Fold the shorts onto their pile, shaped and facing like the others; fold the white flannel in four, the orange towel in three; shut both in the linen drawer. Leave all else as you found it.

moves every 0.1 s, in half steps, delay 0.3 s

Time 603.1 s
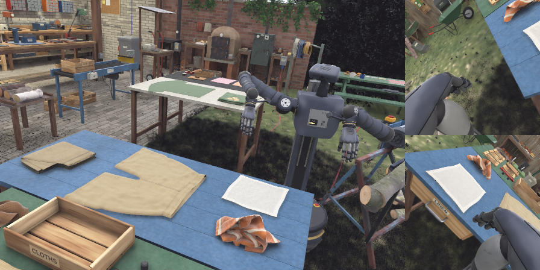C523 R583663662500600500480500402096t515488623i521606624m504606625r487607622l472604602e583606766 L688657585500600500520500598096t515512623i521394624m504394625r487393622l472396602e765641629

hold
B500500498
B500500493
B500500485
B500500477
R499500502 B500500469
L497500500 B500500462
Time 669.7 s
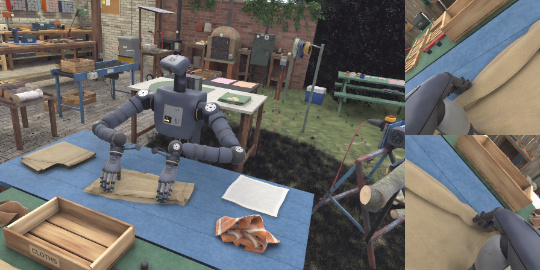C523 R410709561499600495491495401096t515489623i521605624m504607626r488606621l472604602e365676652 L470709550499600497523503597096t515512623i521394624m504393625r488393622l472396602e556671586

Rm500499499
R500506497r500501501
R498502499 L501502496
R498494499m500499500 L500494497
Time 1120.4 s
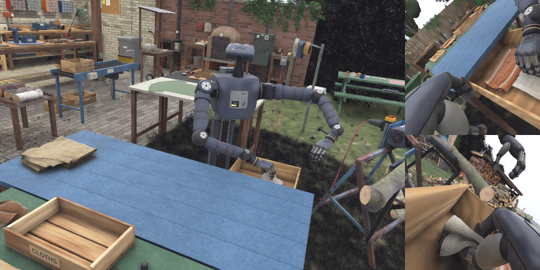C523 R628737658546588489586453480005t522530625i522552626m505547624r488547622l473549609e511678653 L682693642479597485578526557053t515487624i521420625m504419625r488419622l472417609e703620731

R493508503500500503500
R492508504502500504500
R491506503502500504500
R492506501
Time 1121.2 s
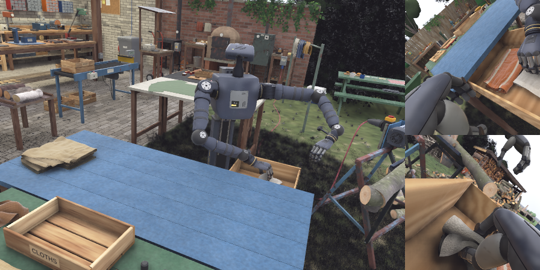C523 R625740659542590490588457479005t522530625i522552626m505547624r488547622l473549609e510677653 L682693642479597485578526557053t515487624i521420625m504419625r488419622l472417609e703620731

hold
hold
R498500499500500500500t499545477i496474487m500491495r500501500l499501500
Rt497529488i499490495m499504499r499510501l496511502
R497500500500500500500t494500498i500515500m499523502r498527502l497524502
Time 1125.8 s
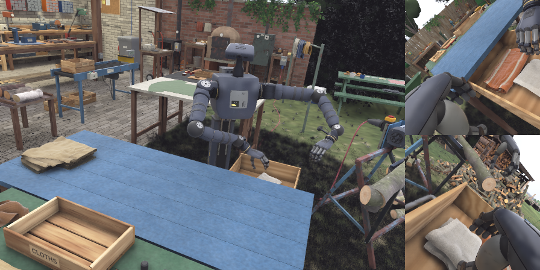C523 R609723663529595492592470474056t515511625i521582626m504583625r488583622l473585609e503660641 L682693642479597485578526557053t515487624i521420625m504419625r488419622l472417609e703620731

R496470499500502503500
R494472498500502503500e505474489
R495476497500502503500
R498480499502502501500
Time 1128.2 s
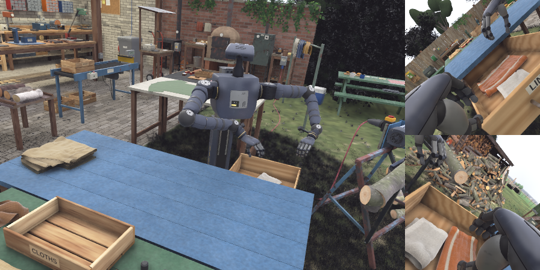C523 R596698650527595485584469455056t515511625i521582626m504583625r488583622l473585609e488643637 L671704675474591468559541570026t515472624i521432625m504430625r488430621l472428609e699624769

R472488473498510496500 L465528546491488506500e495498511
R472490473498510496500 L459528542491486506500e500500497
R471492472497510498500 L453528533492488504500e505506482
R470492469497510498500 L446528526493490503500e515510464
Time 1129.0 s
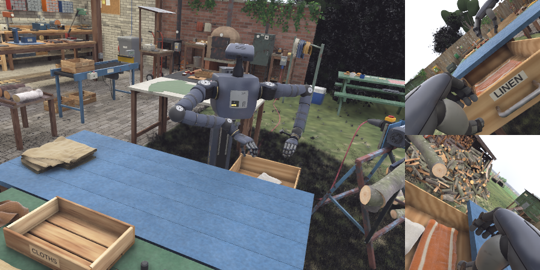C523 R584692638529593478574463444056t515511625i521582626m504583625r488583622l473585609e475640642 L655716695474584452540554574030t515475625i521431625m504430626r488430621l472428609e698623772

R478498480497508498500 L455534505e504554435
R486500485497506498500 L463532494e498550454
R491502489 L473526486e495540472
R495500494498502499500 L480522486500500500500e495532479
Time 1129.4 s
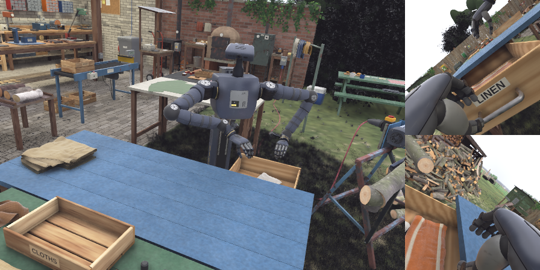C523 R577692631530592473569460439056t515511625i521582626m504583625r488583622l473585609e468640646 L642722699476581447533558574030t515475625i521431625m504430626r488430621l472428609e702630756

R498498496 L489512492e497518491
L495504497
R500500500
hold
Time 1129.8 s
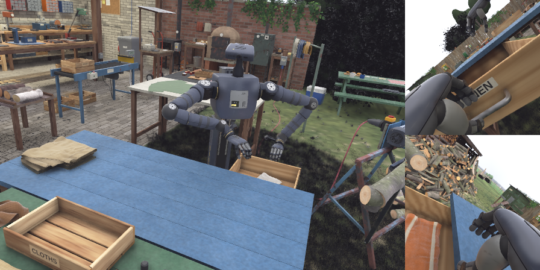C523 R575692629530591470566458438056t515511625i521582626m504583625r488583622l473585609e465640648 L636728697477581446532559574030t515475625i521431625m504430626r488430621l472428609e701639748

hold
L498502499
L497506498
L496508495e497510500
L496508495e497510500
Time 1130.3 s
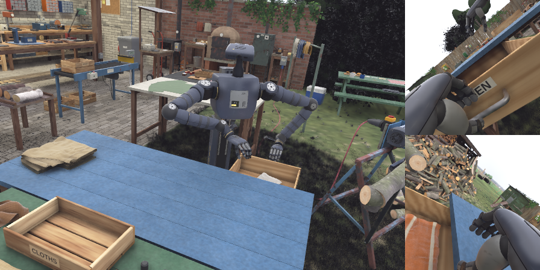C523 R575692629530590470566457438056t515511625i521582626m504583625r488583622l473585609e465640648 L635729697477581446533559574030t515475625i521431625m504430626r488430621l472428609e701640748

L495508497e497510500
L495510494e497512498
L495510494
L496508495
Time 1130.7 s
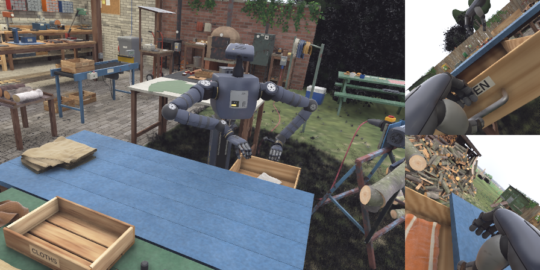C523 R575692629530591470566457438056t515511625i521582626m504583625r488583622l473585609e465640648 L635730696477581446532559574030t515475625i521431625m504430626r488430621l472428609e701642747

L496508495
L493508495
L493508495e497510500
L496510495e496512502
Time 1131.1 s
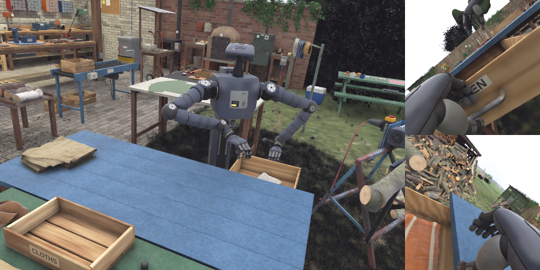C523 R575692629530591470566457438056t515511625i521582626m504583625r488583622l473585609e465640648 L634732695476581446533559574030t515475625i521431625m504430626r488430621l472428609e700644747

L496510495
L496508495
L496508495
L496508495
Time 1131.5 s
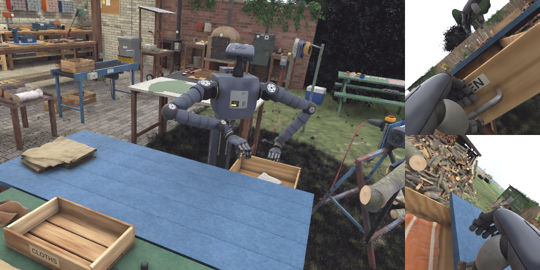C523 R575692629530591470566457438056t515511625i521582626m504583625r488583622l473585609e465640648 L632734694477581446533559574030t515475625i521431625m504430626r488430621l472428609e700646746

L495508497
hold
hold
hold
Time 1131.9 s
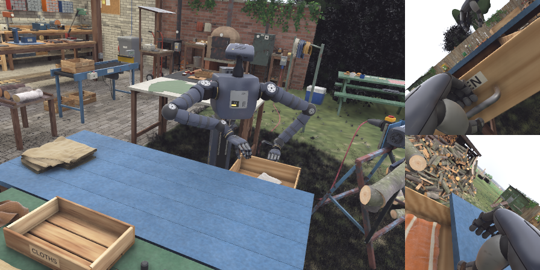C523 R575692629530591470566457438056t515511625i521582626m504583625r488583622l473585609e465640648 L632736692476581446532559574030t515475625i521431625m504431625r488430621l472428609e699648745

Lt500494500i500504500m500505500r500504500l500505500
hold
Li500504500m500505500r500504500l500505500
Lt500495500i500504500m500505500r500504500l500506500
Lt500495500i500504500m500505500r500504500l500506500
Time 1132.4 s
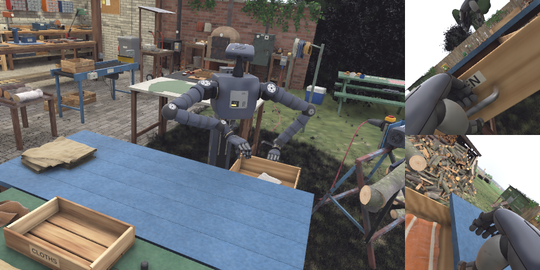C523 R575692629530590470566457438056t515511625i521582626m504583625r488583622l473585609e465640648 L631737692477581446532559574028t515475625i521431625m504432625r488431621l472429610e699649744

L500500500t500495500i500504500m500505500r500504500l500506500
Lt500495500i500505500m500505500r500504500l500506500
Lt500495500i500505500m500505500r500504500l500506500
Lt500500499i500505500m500505500r500504500l500506500
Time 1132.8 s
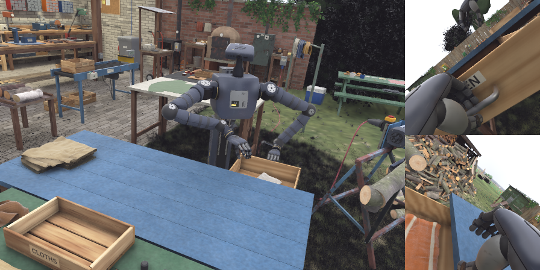C523 R575692629530591470566457438056t515511625i521582626m504583625r488583622l473585609e465640648 L631737692477581446533559574016t515468625i521436625m504438625r488435621l472435610e699649744

Lt500500499i500505500m500505500r500504500l500505500
Li500505500m500501499r500504500
Li500505500m500500499r500504500
Lt501492498i500503499m500503499r500508500l500504500
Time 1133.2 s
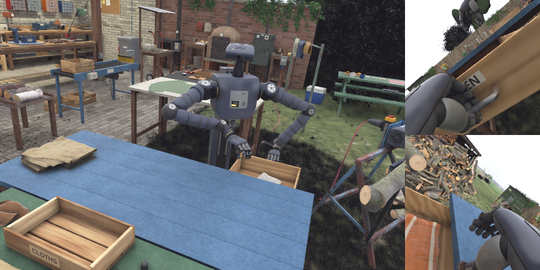C523 R575692629530591470566457438056t515511625i521582626m504583625r488583622l473585609e465640648 L631737692477581446533559574006t515465625i521442625m504445626r488441621l472444610e699649744

Lt503476491i499511495m500508497l500502499
Lt505463481i499518490m501512494r501505498l501503499
Lt506459477i499520489m501512493r502508496l501504499
Lm501511494r502508496l501503499
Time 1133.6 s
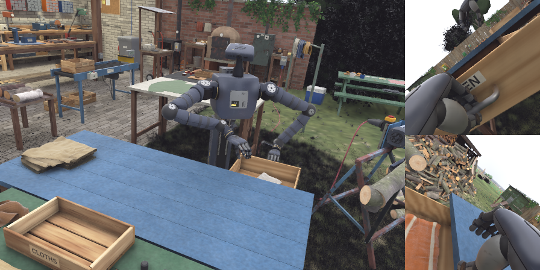C523 R575692629530591470566457438056t515511625i521582626m504583625r488583622l473585609e465640648 L631737692477581446533559574005t515466624i521447626m504446625r487445622l472447610e699649744

Lt505462479r501507497l502504499
L500496503500498503500m499510495l502505498
Li500518491l501504499
hold
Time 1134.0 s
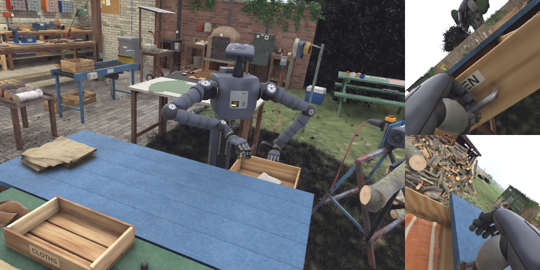C523 R575692628530591470566458438056t515511625i521582626m504583625r488583622l473585609e465640648 L631737692477581446534559574000t515462623i519449624m506450624r488447622l472447610e699649744

hold
hold
hold
hold
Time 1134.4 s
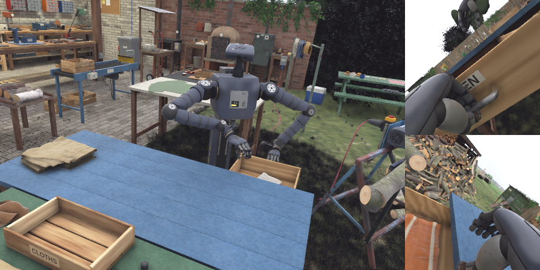C523 R575692628530591470566458438056t515511625i521582626m504583625r488583622l473585609e465640648 L631737692477581446534559574000t515462623i520449624m503450625r488447622l472448610e699650744

hold
hold
Lm503508495r501508496l502505498
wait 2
L498496499t506461478i498519490m500510494r501506497l501503499
L496496492
L491496484
L485494473
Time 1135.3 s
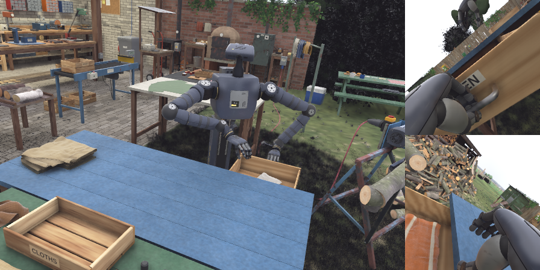C523 R575692628530591470566458438056t515511625i521582626m504583625r488583622l473585609e465640648 L631737692477581446534559574000t515462624i521449624m506450625r487447622l472448610e699650744

L481494460
L479492454i498515492
L479492454
L479490456
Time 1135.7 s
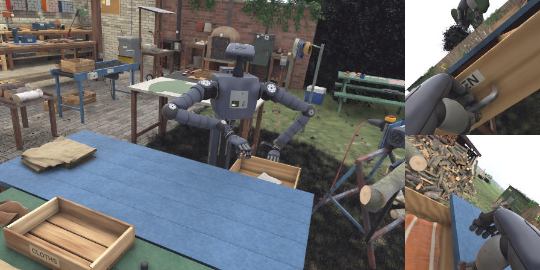C523 R575692629530591470566457438056t515511625i521582626m504583625r488583622l473585609e465640648 L630738690477581446533558574000t516463624i521452623m505454623r488450620l472447610e698650743

L480490455
L479490454
L479490454
L479490454
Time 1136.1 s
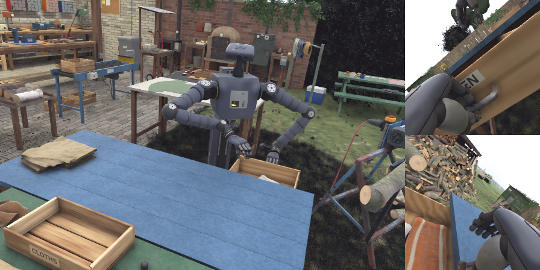C523 R575692629530591470566458438056t515511625i521582626m504583625r488583622l473585609e465640648 L627738682477581447533558574000t516462623i521452623m505454623r488450620l472447610e697653739

L479490454
L479490454
L480490455
L480490455
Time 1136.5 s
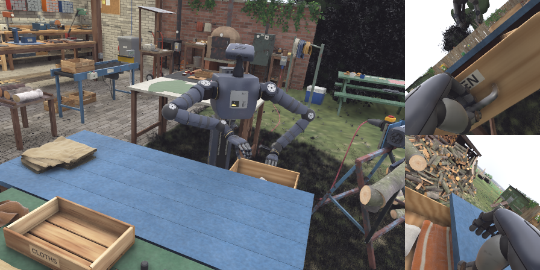C523 R575692629530591470566458438056t515511625i521582626m504583625r488583622l473585609e465640648 L623738674477581447533558574000t516462623i521452623m505454623r488450620l472447610e696656735

L479490454
L479490454
L479490454
L480490455
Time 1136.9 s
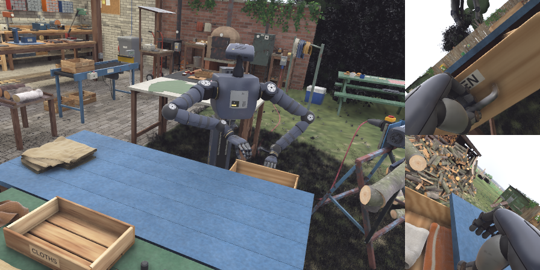C523 R575692629530591470566458438056t515511625i521582626m504583625r488583622l473585609e465640648 L620738666477581447533558574000t516462623i521452623m505454622r488450620l472447610e694658730

L480490455
L480490452
L480490452
L480490455
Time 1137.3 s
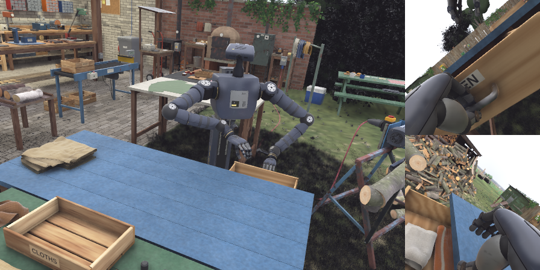C523 R575692629530591470566458438056t515511625i521582626m504583625r488583622l473585609e465640648 L616738658477581447533558574000t516462623i521452623m505454622r488451620l472447610e691661725

L480490455
L482490453
L480490452
L480490452t505462478
